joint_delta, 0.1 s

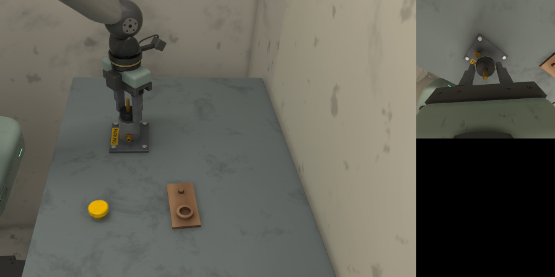R joints -141 -12 -124 123 -13 50 163, 415 82 81, 0 0 -100, 67 -74 0, 49. Torso joints 436. Base. Camera 485 -790 684, 11 78 -61, 99 -8 6

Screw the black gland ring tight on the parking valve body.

R532486539499478506368505 B500500500
